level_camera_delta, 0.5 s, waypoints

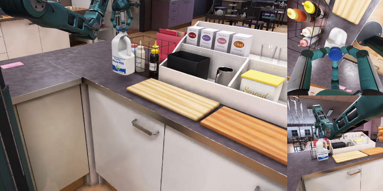R -105 239 1280, 6 100 5, -77 8 -63, 34, tips 0 -24 152, 22 13 152, -22 13 152. Camera 1430, 1 44 90, 100 -2 0

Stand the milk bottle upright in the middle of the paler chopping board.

R672495413500509499485t500534480i461477469m539477469
